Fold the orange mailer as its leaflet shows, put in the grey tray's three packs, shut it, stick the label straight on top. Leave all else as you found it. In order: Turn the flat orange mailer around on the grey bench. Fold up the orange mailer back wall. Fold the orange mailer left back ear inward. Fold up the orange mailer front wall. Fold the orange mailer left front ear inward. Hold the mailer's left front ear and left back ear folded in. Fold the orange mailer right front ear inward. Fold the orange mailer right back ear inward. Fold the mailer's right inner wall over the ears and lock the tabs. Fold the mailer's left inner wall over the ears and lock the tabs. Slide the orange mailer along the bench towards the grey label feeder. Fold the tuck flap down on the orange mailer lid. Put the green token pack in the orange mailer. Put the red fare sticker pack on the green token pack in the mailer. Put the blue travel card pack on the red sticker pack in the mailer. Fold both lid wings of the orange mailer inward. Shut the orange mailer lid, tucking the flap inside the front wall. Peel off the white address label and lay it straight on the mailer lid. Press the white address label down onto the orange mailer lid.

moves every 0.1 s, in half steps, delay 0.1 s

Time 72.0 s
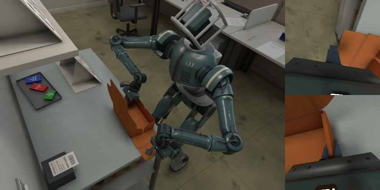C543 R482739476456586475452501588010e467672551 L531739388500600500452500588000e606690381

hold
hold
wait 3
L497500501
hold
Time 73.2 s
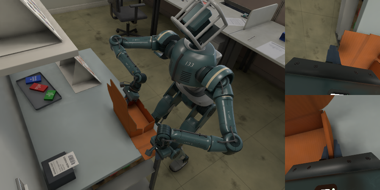C543 R482739476456586475452501588010e467672551 L531741388500600500452500588000e605690381

L493514512
L492506514
L492500514
L494490509504498501500
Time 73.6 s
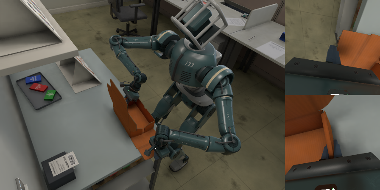C543 R482739476456586475452501588010e467672551 L530744391500600500452500588000e604692381

L496480505509500506500
R496506499498500506500 L498474506520500510500
L497472507528502515500
L494470510534500518500
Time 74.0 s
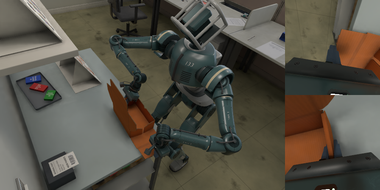C543 R482739476455586475452500588010e467671551 L529740392495599509451490587000e607691381

L492468516533500519500
L486470525532500517500
L480474535528502515500
L472482543522502511500
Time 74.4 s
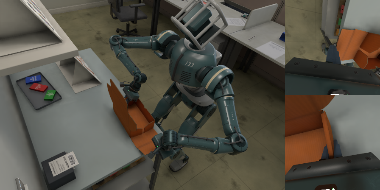C543 R482739476455586476452500588010e467671551 L528734394484594529454467582000e611690381

L472490545516500508500
L473498541
L477504536
L484504524
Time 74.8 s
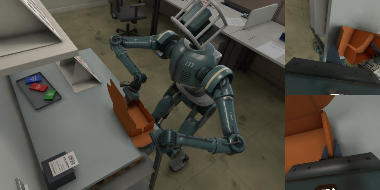C543 R482739476455586476452500588010e467671551 L523731402478589539456455578000e609693382

hold
hold
hold
hold
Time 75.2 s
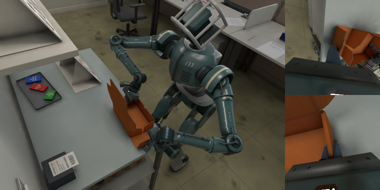C543 R482739476455586476452500588010e467671551 L521731405478589539456455578000e607693382

L496522505e499502502
L493542506e499508504
L496552500500502500500
L500548496
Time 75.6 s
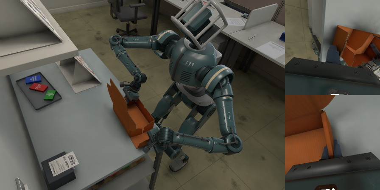C543 R482739476455586476452500588010e467671551 L521735406478589539457455578000e607694382

L501532498
L497508501
L495476507494498498500
L493452512488498497500
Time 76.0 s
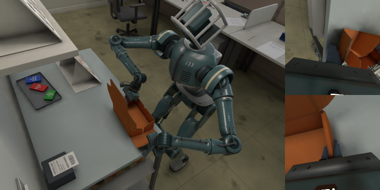C543 R482739476455586476452500588010e467671551 L520741405478589540457455578000e607696383

L491442518480496501500
L487448523476494506500
L480452535471492508500
L475454548469492507500
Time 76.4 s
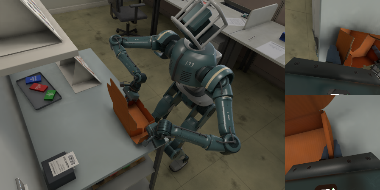C543 R482739476455586475451500587010e467671551 L519731409476593528455464582000e604693382

L467462562467494507500
L463472567466496506520
L467486562465496508500
L475496548467496507500
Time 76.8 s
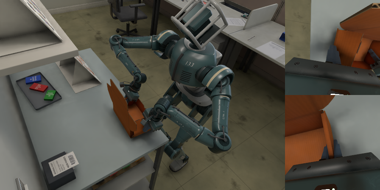C543 R482739476456586475452500587010e467671551 L512722420471596504453482586000e591691383

L485500526479498505500
hold
L498504506
hold
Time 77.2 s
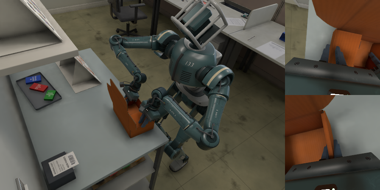C543 R482739476455586476452500588010e467671551 L509721426467594487451495587019e581690386

hold
hold
L499504502491500507540
L497504501479500515540
L497506501479500522540
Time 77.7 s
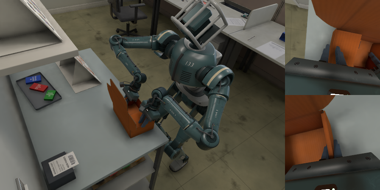C543 R482739476455586476452500588010e467671551 L509721426465593484451496587020e581690386

L499510504486500520540
L499516502495500513540
L499520502499502504537
L498524499
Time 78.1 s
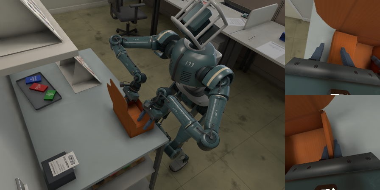C543 R482739476455586476452500588010e467671551 L509722426453584474451500587057e582692386

L497530501
L498534499e506508500
L500538500501500498488e509508499
L499534497
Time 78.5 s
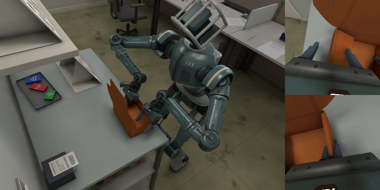C543 R482739476455586476452500588010e467671551 L509727427453584474452500588084e584694386

L497530497501500498473
L498526495
L498524495501500498477
L498522495
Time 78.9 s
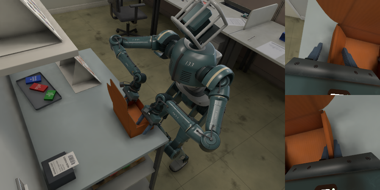C543 R482739476456586476452500588010e467671551 L508732427453585475452500588058e585696387

L500520496498498499481
L500516496
L502514494499498497472
hold
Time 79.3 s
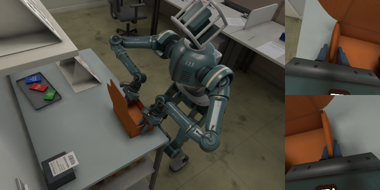C543 R482739476456586475452500588010e467671551 L508734427452584475452499588031e585697387

hold
hold
hold
hold
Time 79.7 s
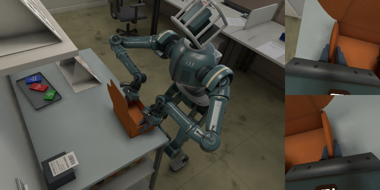C543 R482739476456586475452500588010e467671551 L508734428451584476452497588021e586697387

hold
hold
hold
hold
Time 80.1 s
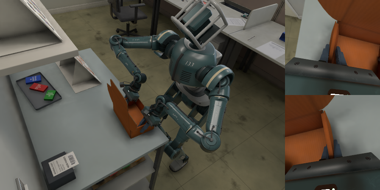C543 R482739476456586475452500588010e467671551 L508734427451584476452497588020e586697387

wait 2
L504512491496498494510
L504512489496498494509
hold
L500508494
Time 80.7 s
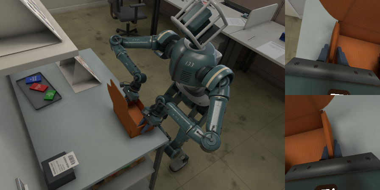C543 R482739476456586475452500588010e467671551 L508735427452584476452498587030e586697387

hold
L500504494497500497479
L500502494
L503500488
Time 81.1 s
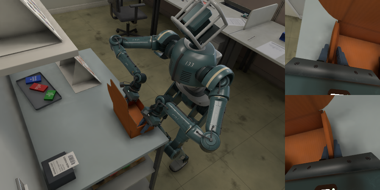C543 R482739476456586475451500587010e467671551 L508735427453585476452499588022e586697387

L502498490
hold
hold
hold
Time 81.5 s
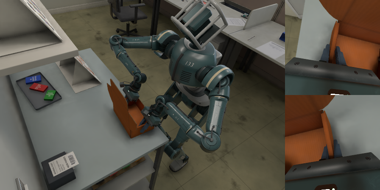C543 R482739476456586475452501588010e467671551 L508734427452585476452497588018e586697387

hold
hold
hold
L502502494495498496516
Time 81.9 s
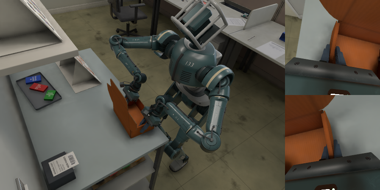C543 R482739476456586475452501588010e467671551 L508734427452585476452497588018e586697387

L500504494
L499508497
L499512497
L501518498
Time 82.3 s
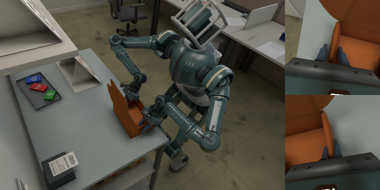C543 R482739476456586475452500588010e467671551 L508735427453585475452499588034e585697387

L501518496
L504514489
L509508482
L511506477
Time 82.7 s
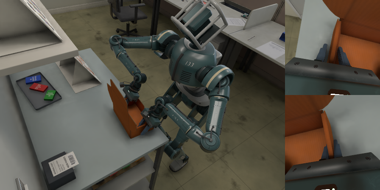C543 R482739476456586475452500588010e467671551 L508737426453585475452499588035e586698387

L513506473
L507504481
L502504490496496499484
L496504499
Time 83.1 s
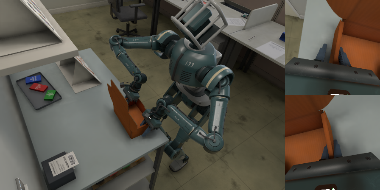C543 R483739475456586475451500587010e467671550 L510737425453585476453498588035e589698386

L495504502497498497478
L496504499
L496504499
hold
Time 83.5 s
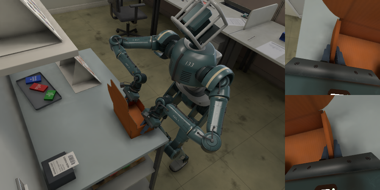C543 R483739475456586475452500588010e467671550 L509737426453585476452498588014e587698387

L498504499496498499500
L499504497496498499495
hold
hold
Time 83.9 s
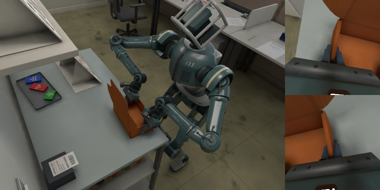C543 R482739476456586475452500588010e467671551 L508737426453585475452499588013e587699387

L502500494
L503498493
L504496491
L502496490496500499490
L500498494498500499495
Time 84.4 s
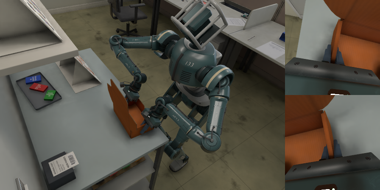C543 R482739476456586475452501588010e467671551 L509736426453585475452499588010e587698387

L498500499498498499495
L497500501498498499495
hold
L498500499
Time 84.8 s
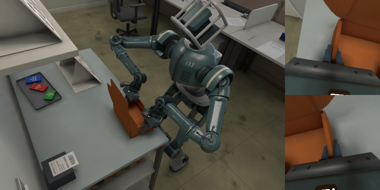C543 R482739476456586475452501588010e467671551 L509737426453585474452500588009e586698387

hold
hold
hold
R500500500500500500500
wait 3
R500500500500500500526 L500512500500500500507
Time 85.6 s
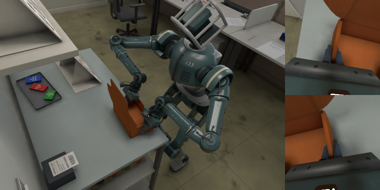C543 R482738476456586475452501588010e467671551 L508736426453585474452500588009e586698387

L500524500
L500530500
R500500500499500502500 L500540500
R503478503498500506500 L500548500
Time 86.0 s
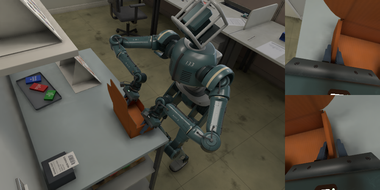C543 R483738476456586475452501588033e467671551 L508737426452584474452500588010e587699387

R508452507 L503554499
R515422510 L503554499
R519408512501502498515e502448507
R509426510499508487500e501454524 L503552499
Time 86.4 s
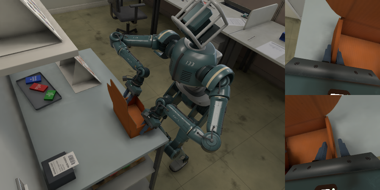C543 R486726478454585474452501588036e467667552 L508738426451583473452500588010e587700388

R494456510495516474500
R486472509493520469500
R486474509493520467500
R486472509493518467500 L499534497500498500500
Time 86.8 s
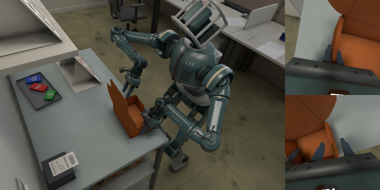C543 R485716481466591475463511592051e468661559 L509739426454585474452500588009e587700388

R486474509491518469500 L499524497
R486474509491520469500 L499516497
R486472509493520469500 L499508497
R486470508493520469500
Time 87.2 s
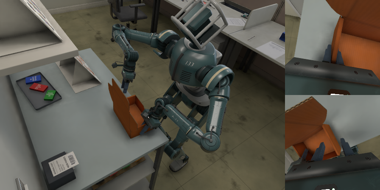C543 R483710483484595473480524595051e469661569 L509739426454585474452500588009e587700388

R486472508493520469500 L498506499
R487472506492520467500 L498506499
R488472504492520467500
R487472501493518469500
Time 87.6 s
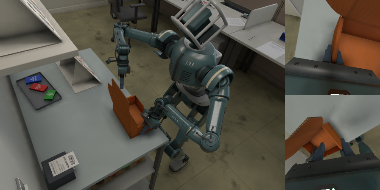C543 R480704485502595469500531595051e471661576 L509739426454585474451500587009e587700388

R486472499493518469500
R486474497493520469500
R485472494491520469500
R486472492493520469500
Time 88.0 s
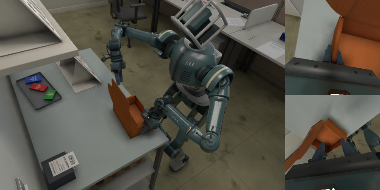C543 R477698484518591462521534592051e472662579 L509739426454585474451500587009e587700388

R485474490493520469500
R487474489493520469500
R485474490491520469500
R485474490491520469500
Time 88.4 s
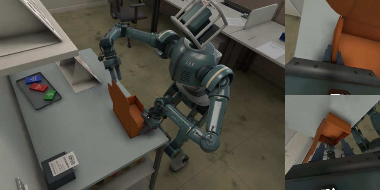C543 R474692482532583454541532585051e473663580 L509739426454585474451500587009e587700388

R485474488491518469500
R485474488493518469500
R485474488493520469500
R487474489493520469500
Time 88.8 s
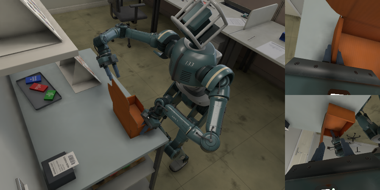C543 R471686480542571444559525577051e473665580 L509739426454585474451500587009e587700388

R488474487491520469500e503502503
R486474486491520469500e501502503
R485476483491520469500e501506503
R486478482493520469500
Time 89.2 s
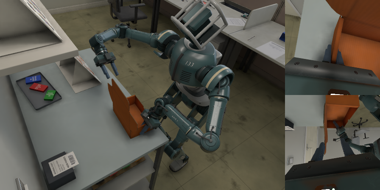C543 R468680477548558434574514566051e473665581 L509739426454585474451500587009e587700388

R486480480493520469500
R488484476491520469500
R489490472491518469500
R490494470493516474500
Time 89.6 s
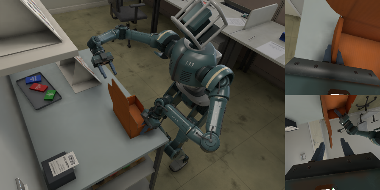C543 R466676473549542424584499554051e473668580 L509739426454585474451500587009e587700388

R494498472495512481500
R495500474497508490500
R495502479
R496500488500500500500
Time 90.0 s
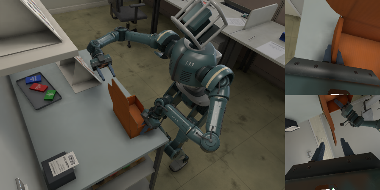C543 R465676467548534419587490548051e472670579 L509739426454585474451500587009e587700388

R500500496
hold
hold
R521512474499500502500
R538520453496498505460
